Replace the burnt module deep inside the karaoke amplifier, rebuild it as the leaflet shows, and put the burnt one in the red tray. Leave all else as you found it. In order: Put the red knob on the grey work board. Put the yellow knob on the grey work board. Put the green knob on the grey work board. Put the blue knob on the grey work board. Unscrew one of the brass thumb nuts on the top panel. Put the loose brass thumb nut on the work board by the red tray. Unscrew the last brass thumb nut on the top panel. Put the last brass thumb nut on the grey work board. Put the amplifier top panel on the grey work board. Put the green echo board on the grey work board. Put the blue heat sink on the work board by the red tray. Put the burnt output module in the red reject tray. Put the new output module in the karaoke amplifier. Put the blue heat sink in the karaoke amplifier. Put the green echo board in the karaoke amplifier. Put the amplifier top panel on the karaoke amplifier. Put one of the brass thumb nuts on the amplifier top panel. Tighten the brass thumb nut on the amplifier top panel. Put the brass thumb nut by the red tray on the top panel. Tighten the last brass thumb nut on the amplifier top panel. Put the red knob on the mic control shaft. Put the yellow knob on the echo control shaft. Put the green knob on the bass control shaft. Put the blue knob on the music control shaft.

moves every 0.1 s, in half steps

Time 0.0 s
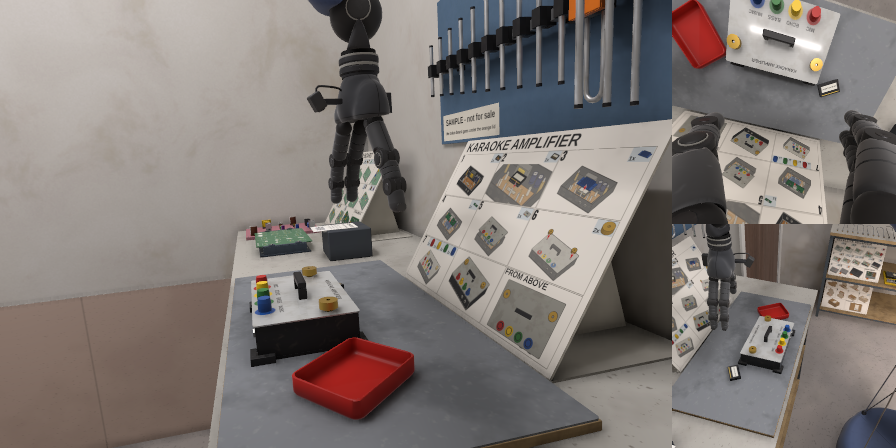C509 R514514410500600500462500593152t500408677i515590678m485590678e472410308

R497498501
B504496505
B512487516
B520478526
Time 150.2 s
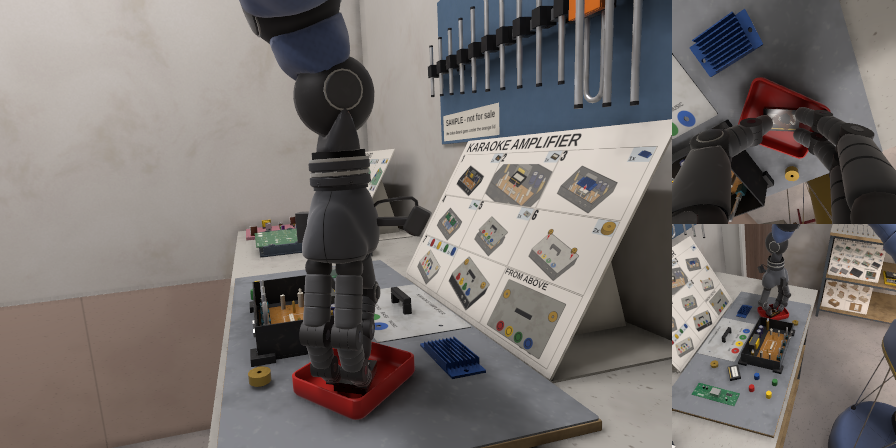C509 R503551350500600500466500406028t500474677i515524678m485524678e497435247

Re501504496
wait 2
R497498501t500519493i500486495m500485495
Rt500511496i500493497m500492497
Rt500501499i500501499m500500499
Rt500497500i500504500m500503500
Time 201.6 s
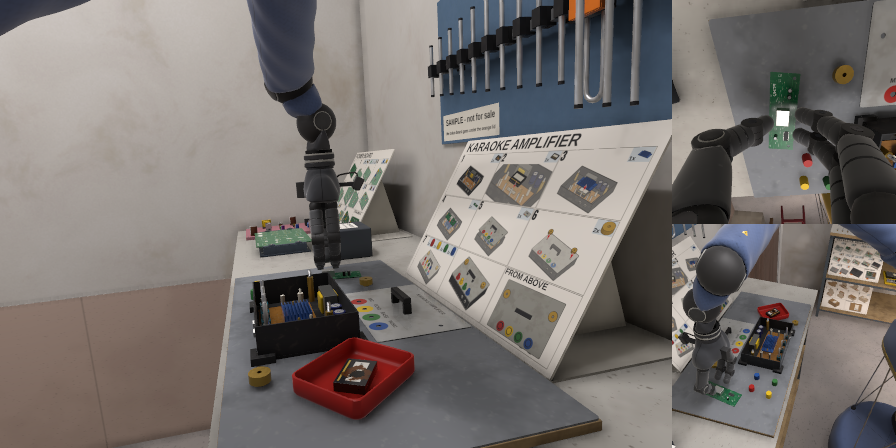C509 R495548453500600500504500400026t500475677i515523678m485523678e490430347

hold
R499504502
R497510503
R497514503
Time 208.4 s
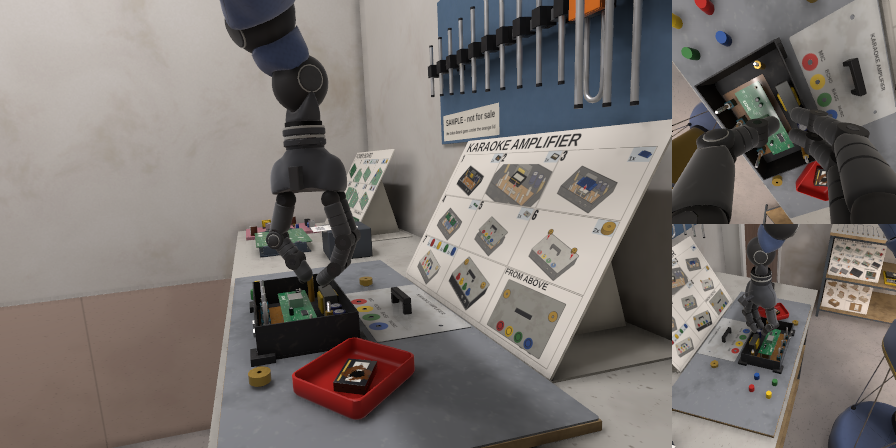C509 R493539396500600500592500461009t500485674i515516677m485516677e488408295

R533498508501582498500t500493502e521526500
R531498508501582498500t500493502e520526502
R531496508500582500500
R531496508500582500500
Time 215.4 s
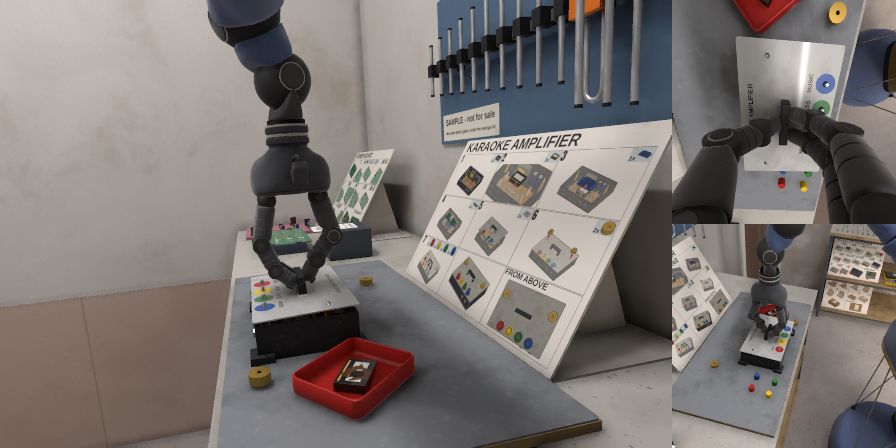C509 R486539394499600500402499480006t500486676i515514678m485514677e498421290

R497510501
R497506501
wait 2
R497500501t500511495i500490496m500491497
Rt500499500i500499500m500499500
R497498501t500499500i500501500m500501500
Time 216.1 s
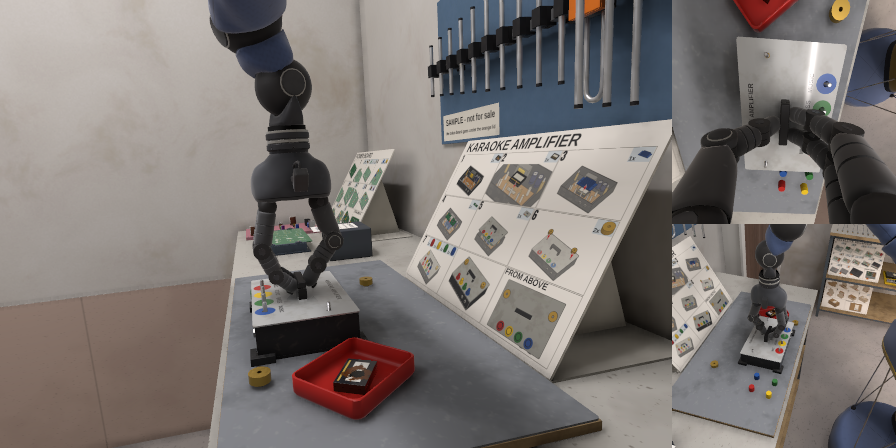C509 R486540394499600500402499480009t500484676i515515678m485515678e499422291

Rt500498500i500503500m500503500
Rt500498500i500503500m500503500
hold
R498488499i500502500
R499474502t500496500i500504500m500503500
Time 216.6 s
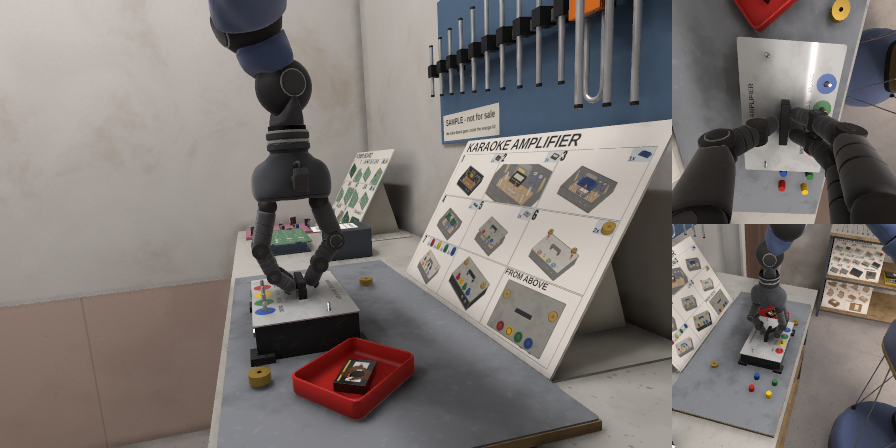C509 R486540394499600500402499480014t500482676i515518678m485518678e498422290

R504466514498494499500t500493500i500506500m500506500
R514466528498486499500e486480523
R530478551501472498500e489484541
R543490570501458498500e493494561
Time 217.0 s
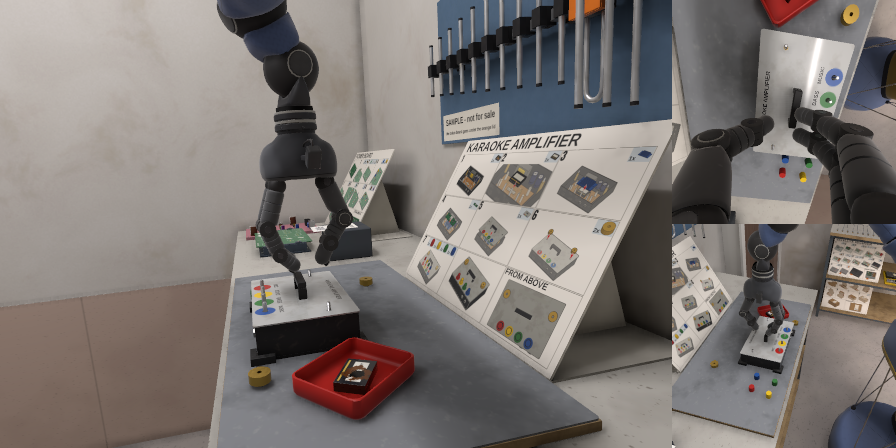C509 R489534399500600500404499472025t500475676i515523678m485523678e496418296

R550500581500446500500e494498578
R551502585500440500500e491498581
R551506585501438498500e488500584
R551514583501436496500e488506584
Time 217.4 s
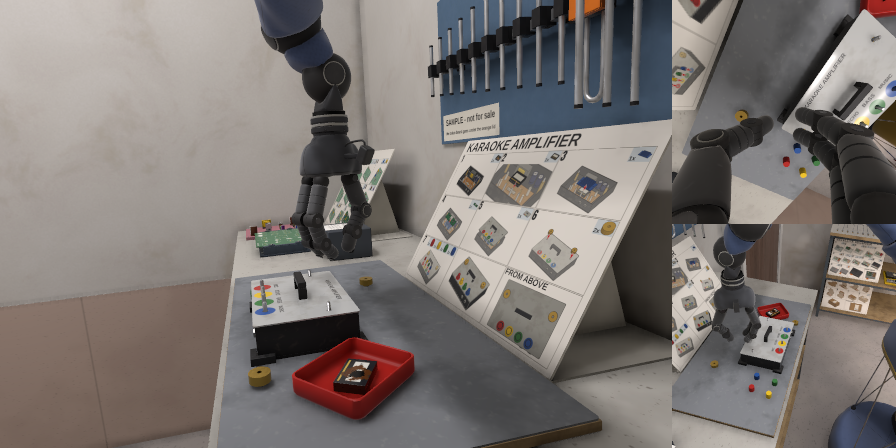C509 R502535419499600499428498431027t500475676i515524678m485524678e493417314

R549524578503440497500e491514581
R543534570503448499500e494520573
R530542551503460499500
R518544531503470497500
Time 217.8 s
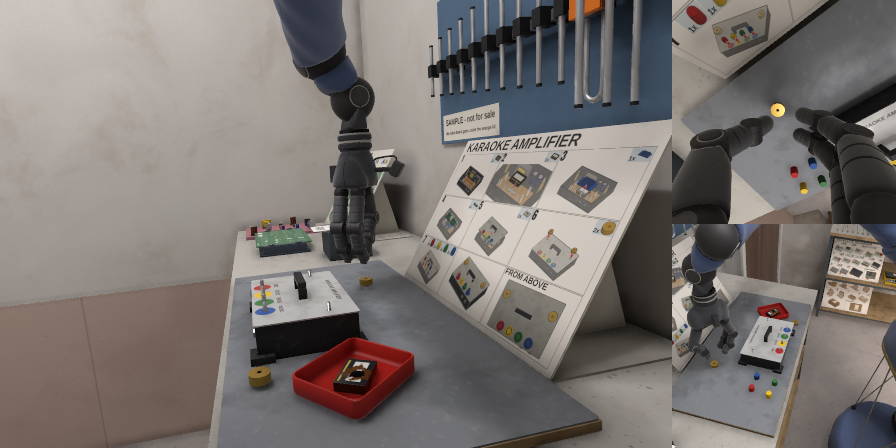C509 R512542434499600499460499408027t500475676i515524678m485524678e491420331

R508536515503482497500
R501526504501492498500
R497512501501496498500
hold
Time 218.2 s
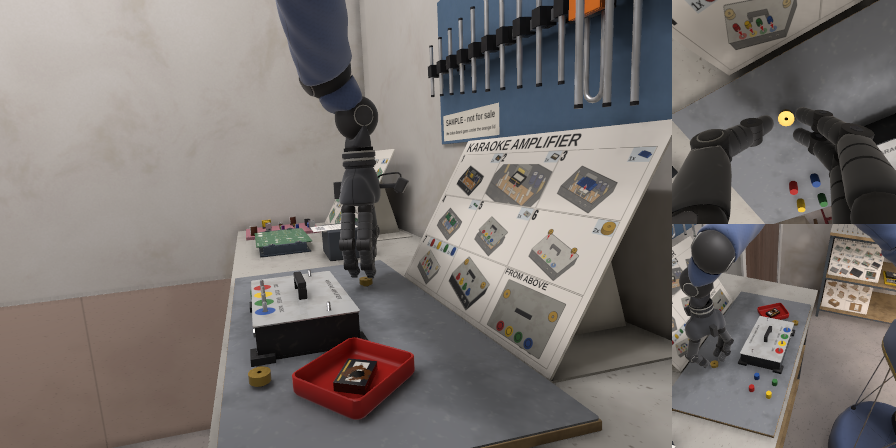C509 R513549436500600499469499405027t500475676i515524678m485524678e492423334

hold
hold
hold
R498504499
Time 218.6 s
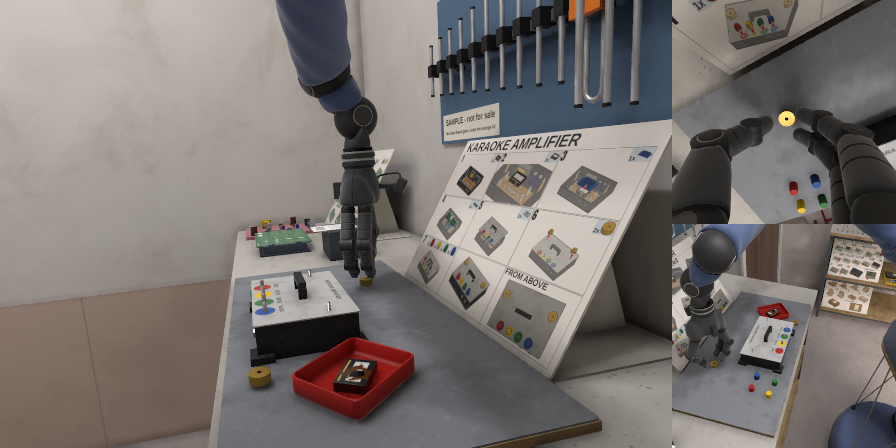C509 R513549436500600500469500405027t500475676i515524678m485524678e492423333

R498510499
R497514501
R496516501t500503500i500495499m500496500
R496514501t500504500m500495500
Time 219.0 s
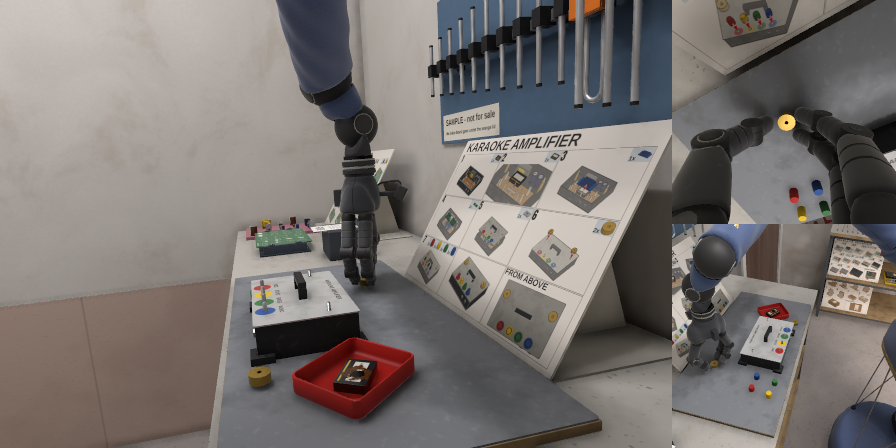C509 R513552436500600500469500405026t500475676i515523678m485523678e493425334

R497510501i500495500m500495500
Rt500504500i500496500m500495500
Rt500504500i500501500m500495500
Rt500499500i500499500m500499500
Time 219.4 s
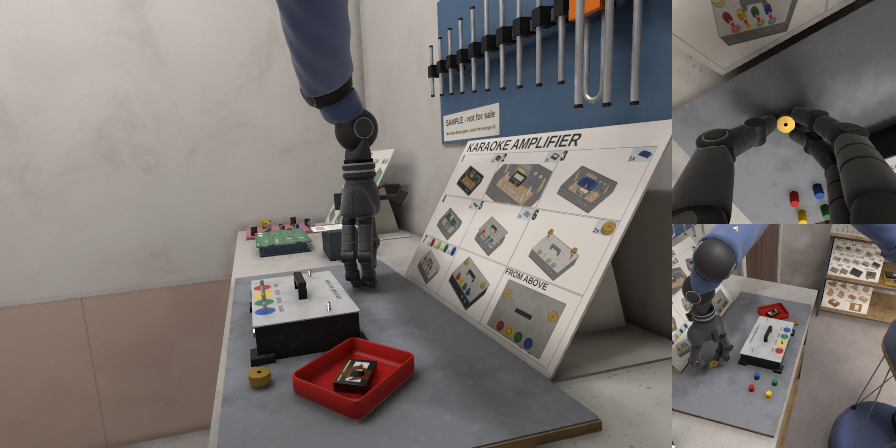C509 R513554436500600500469500405017t500480677i515519678m485518679e493426334

Rt500502499i500497499m500498499
R498498499t500505498i500494499m500496498
Rt500504499i500497499m500498499
R497496501t500504499i500497499m500497499
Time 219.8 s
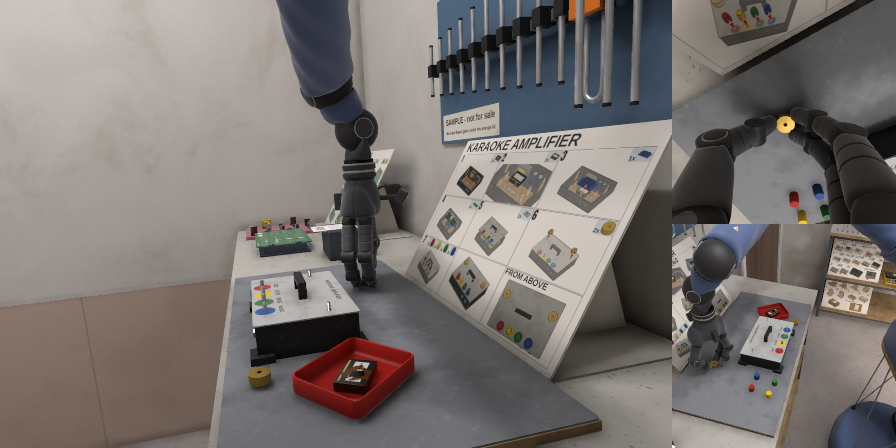C509 R513554436500600500469500405016t500479676i515518678m485517678e494426334

R497486501500494500500t500505498
R496472499500482500500t500506498i500496499m500496499
R491456495500458500500
R484444491500434500500m500495498e466450495
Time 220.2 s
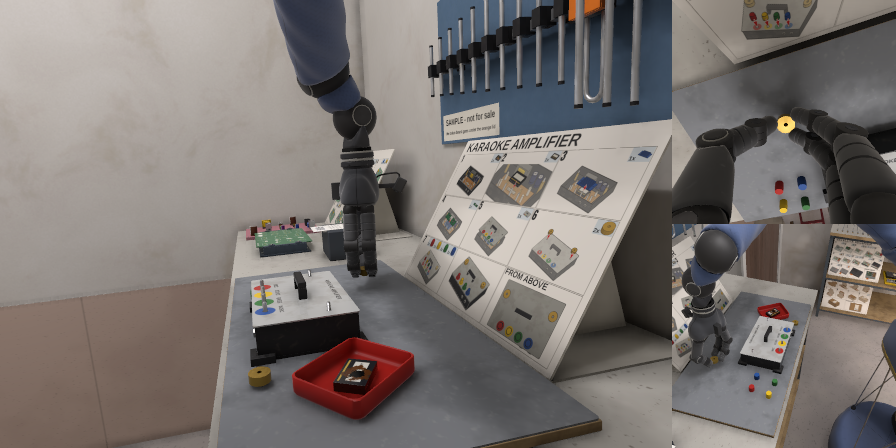C509 R512547435500600500492500400015t500480676i515518678m485517678e491421333

R477444486500420500500t500506498i500495498e458442493
R471452480500414500500t500507498i500494498m500494498e460444487
R468464475500412500500m500494498
R465470472500410500500
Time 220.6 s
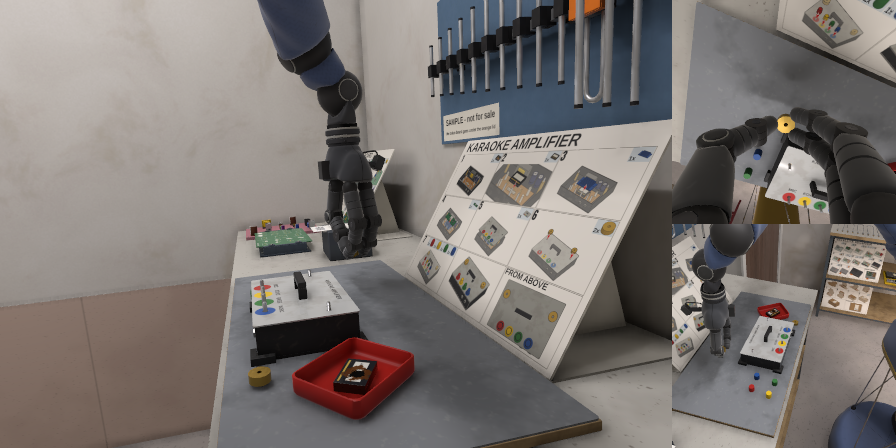C509 R506538430501600500556500417014t500480676i515517678m485517678e482408329

R461478471500410500500
R457482470500410500500
R456488467498410499500e499488470
R456490467497412501500e518506462
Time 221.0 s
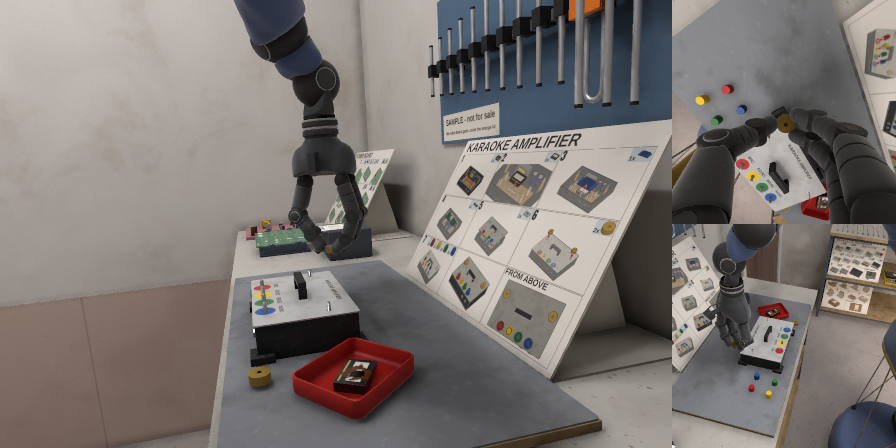C509 R496534423501600500596499472014t500480676i515517678m485517678e476400323

R456496465499416502500e505496466
R454498467500424500500
R462502475500444500500
R477510486499466502500
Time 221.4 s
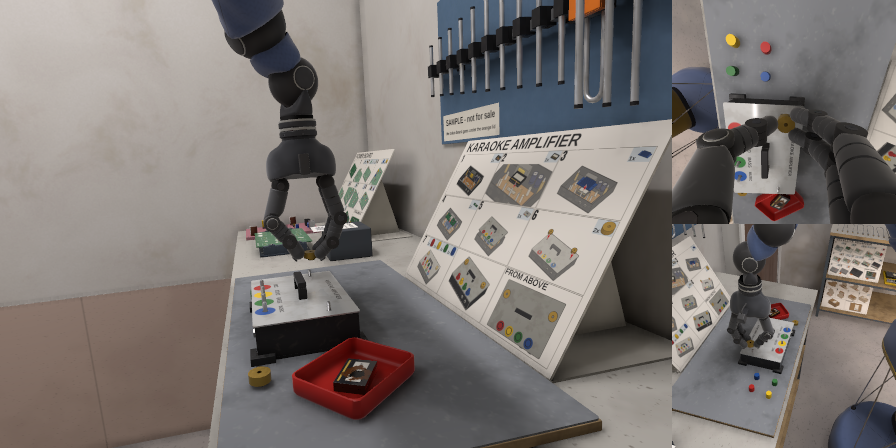C509 R488535416501600501598499522014t500480676i515517678m485517678e474397317

R491512495497484501500
R498508499
R497504501
hold
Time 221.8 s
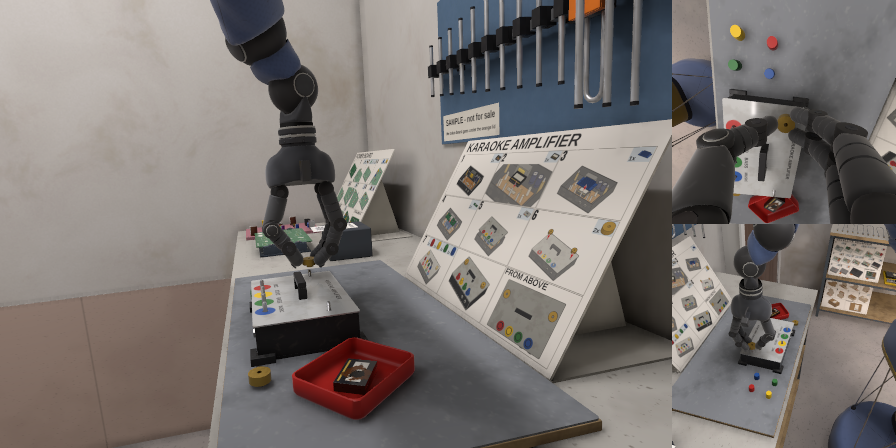C509 R488538416500600500597500526014t500480676i515517678m485517678e475397318

hold
R497498501
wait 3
R496498501
R496500501
R496504501
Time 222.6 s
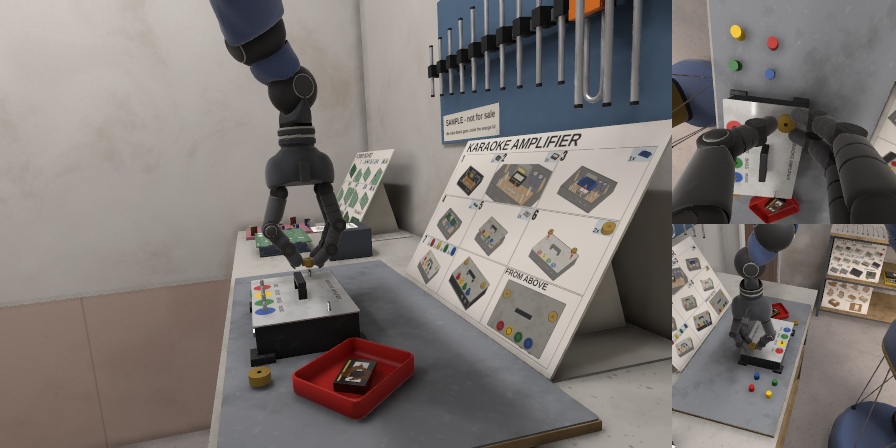C509 R488538416500600500597500526014t500480676i515517678m485517678e475398318

R497506501
R497506501
R497504501
hold
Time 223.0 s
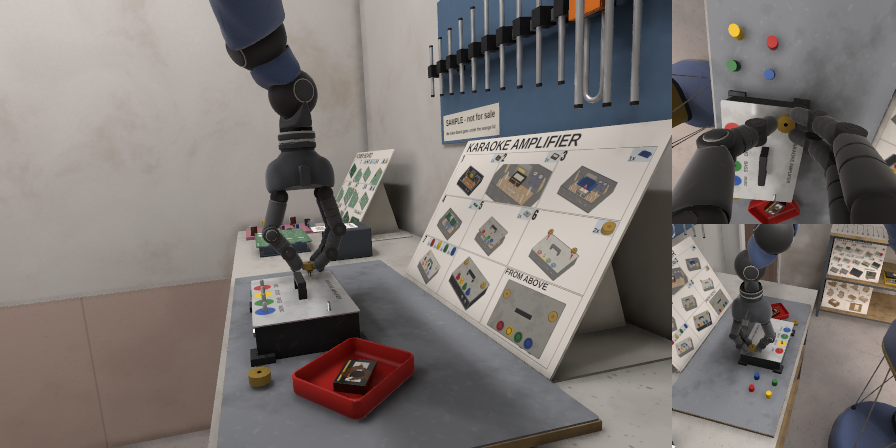C509 R488540416500600500597500526014t500480676i515517678m485517678e476398319

hold
hold
R497502501
R497506501500508500500
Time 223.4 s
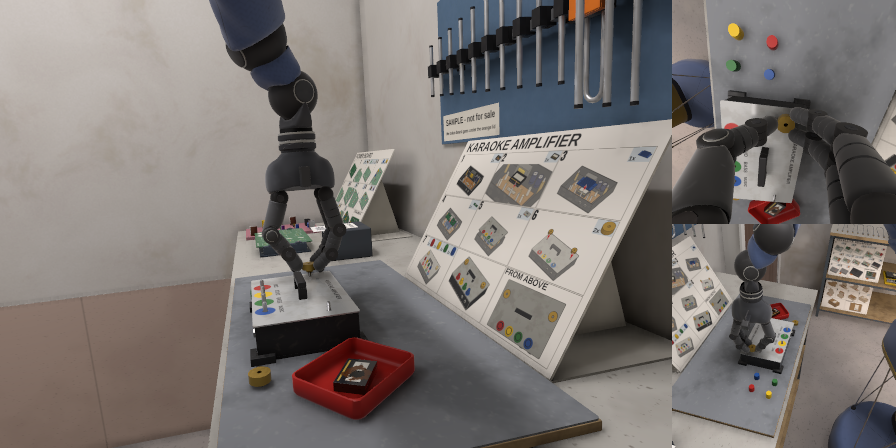C509 R488540416500600500597500526014t500480676i515517678m485517678e476399319

R497504501500542500500
R497500503500580500500
R496496505500596500500t500508497e530526493
R498498506501598498500
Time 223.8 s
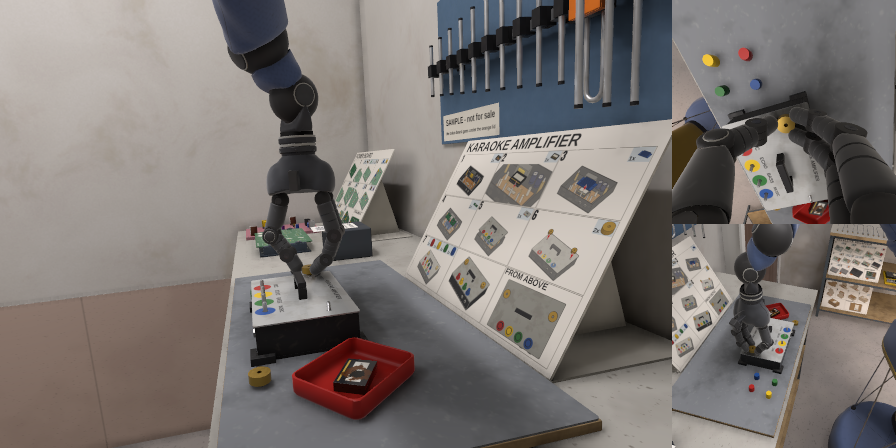C509 R488541416500600500597500476014t500481676i515516678m485517678e481403317

R498498506501600498500
R499496504500600500500e528532492
R501496504500600500500m500492497
R501498504500598500500
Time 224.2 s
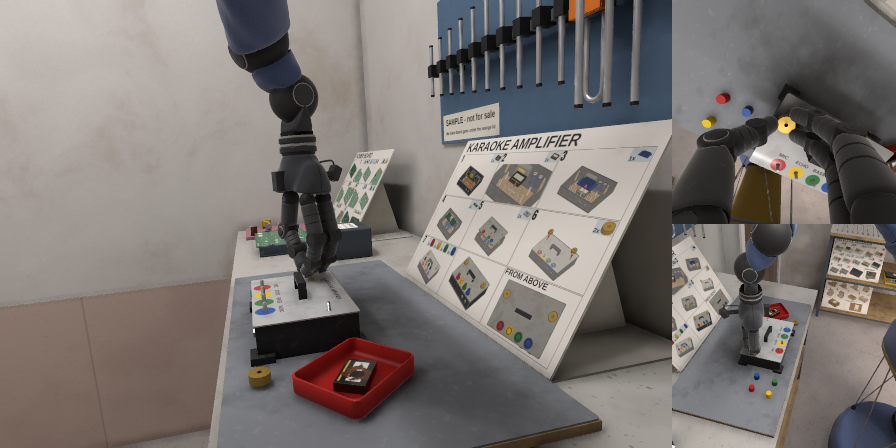C509 R488541417500600500561500421014t500481676i515516678m485518678e487409315

R501496504500598500500e525528495
R501496503500600500500
R501496503500600500500
R501496503500598500500e522528496
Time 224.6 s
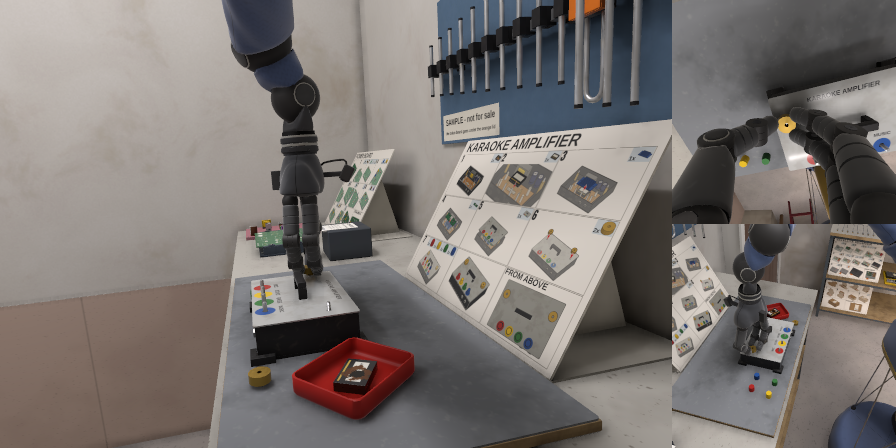C509 R488541417500600500480500402014t500482676i515517678m485518678e492416314

R500496500500596500500
R500496500500596500500
R500498500498594499500e517526499
R500496500498594499500
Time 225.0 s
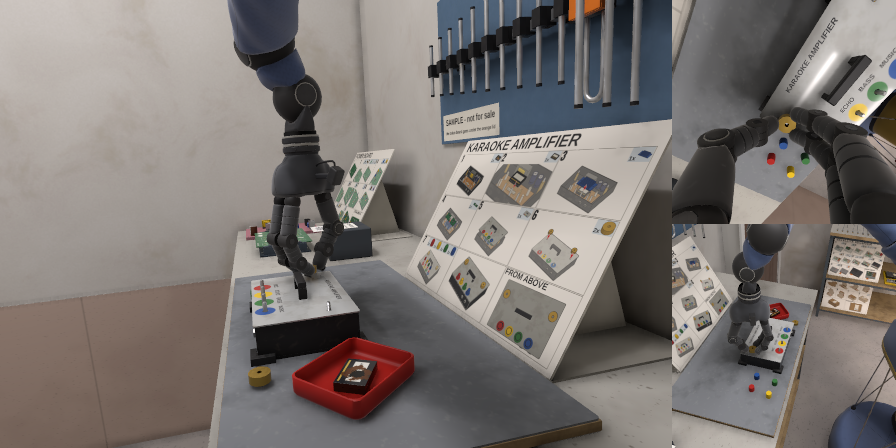C509 R489541417500600500419500441014t500482676i515517678m485518678e496421313

R498496499500594500500e518526497
R500498500500594500500
R498496499500594500500e516526497
R498496499500594500500
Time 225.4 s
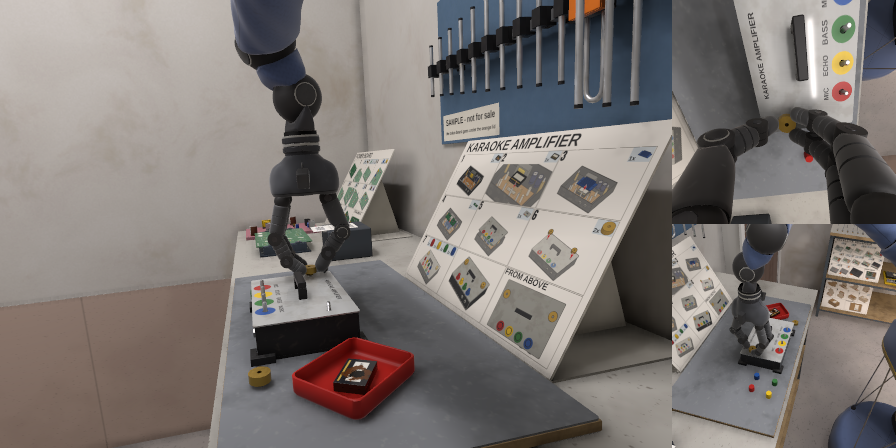C509 R489541416500600500400500500013t500482676i515517678m485518678e500426311

R497496501500594500500e516524497
R497496501500594500500
R496496501500594500500e513524498
R496498501500594500500
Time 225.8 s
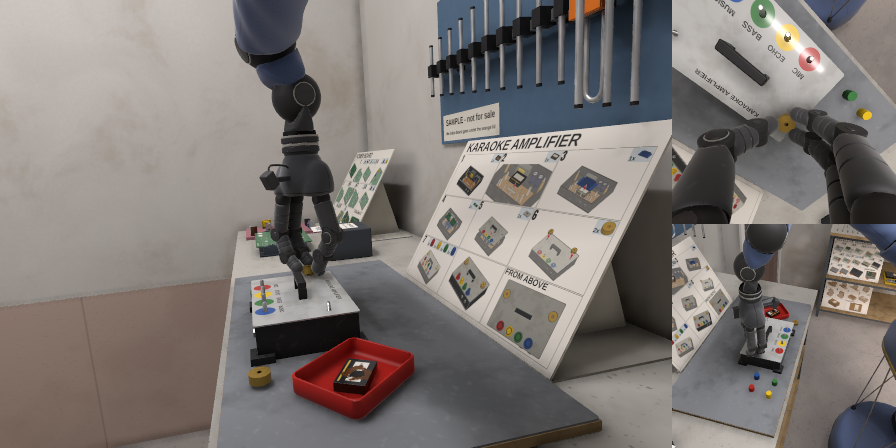C509 R489541416500600500432500573013t500482676i515517678m485517678e503431311

R496496501500594500500e513522498
R496496501500594500500
R496496501500592500500e511522499
R496496501500590500500e509518499
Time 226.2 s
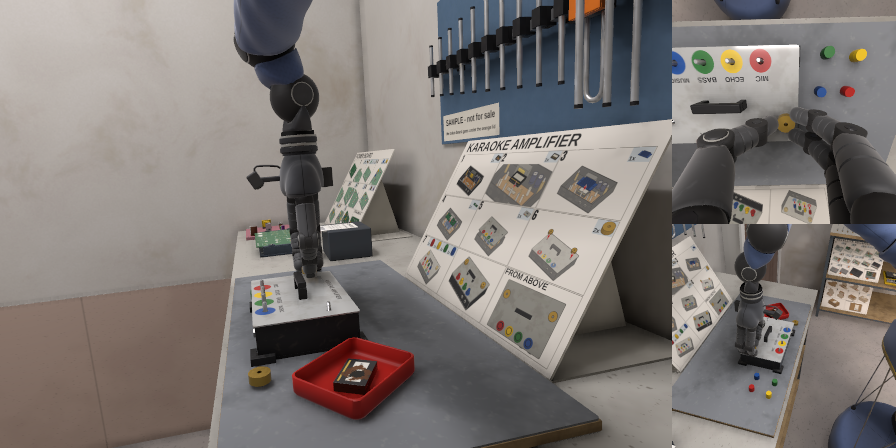C509 R488541415500600500497500600013t500481676i515517678m485517678e505436310

R495498503500588500500t500506498i500496499m500495499e496490501
R495498503500590500500t500502500i500499500m500498500e492484499
R495496503500586500500t500499500i500501500m500501500
R497498503500542500500t500498500i500502500m500502500e497494497
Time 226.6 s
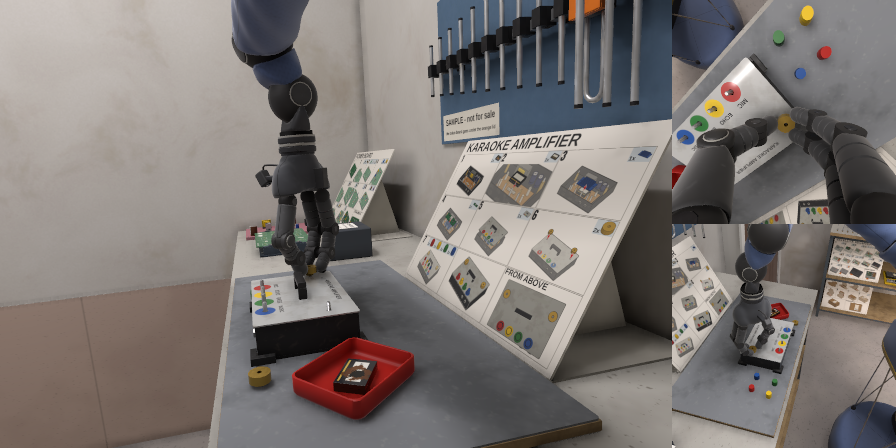C509 R488541416500600500560500580015t500480676i515517678m485518678e504435311

R499498502500490500500t500497499i500504499m500503499e482464498
R498496499500446500500i500503500e482464498
R498498499500418500500
R500498500500408500500i500502500m500502500e490484497
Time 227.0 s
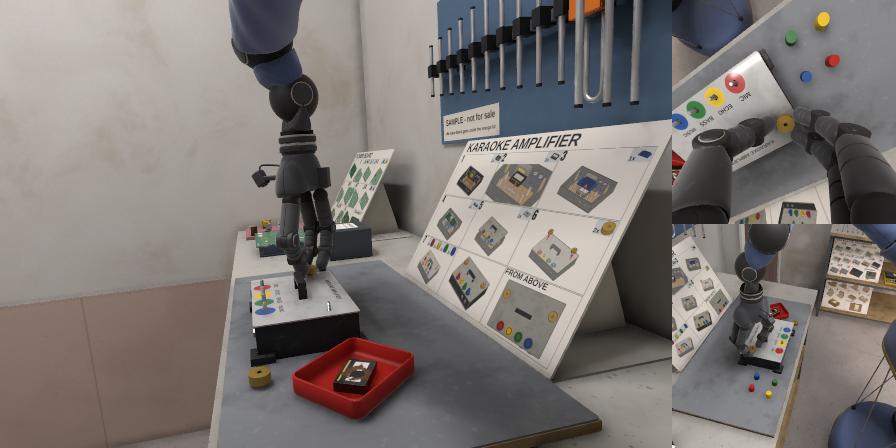C509 R488541416500600500540500592021t500477676i515520678m485520677e501428311

R500498500500406500500t500499501i500502500
R500496500500406500500e487478500
R499498502500406500500m500501501
R500498500500406500500e487480502
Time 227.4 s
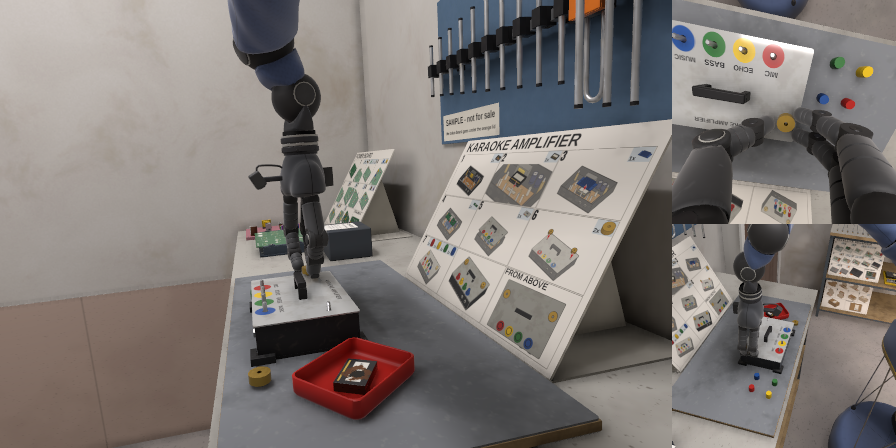C509 R488541416500600500460500592023t500476676i515522678m485522678e497423312

R501498503500410500500m500501500
R499496502501414498500e497496501
R499498502501416498500
R499498502500412500500e491488503
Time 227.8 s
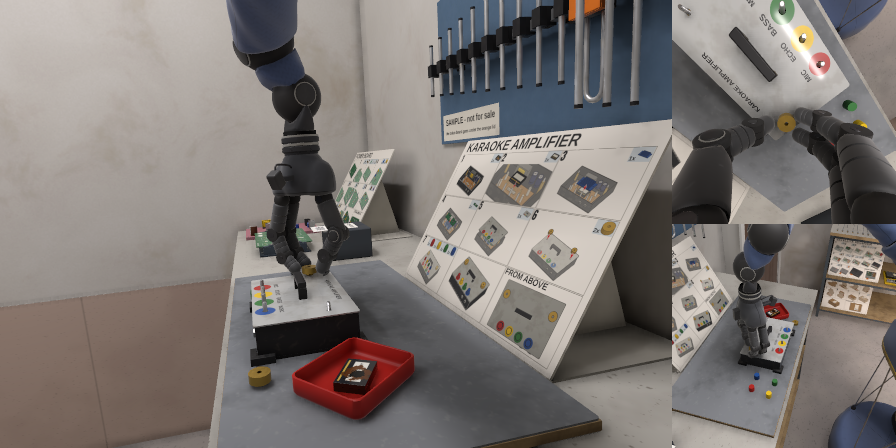C509 R489541416500600500412500547024t500476676i515522678m485523678e495420312

R497498503500408500500
R496496505500406500500e483478507
R499498504500404500500
R497496503500402500500e481474509
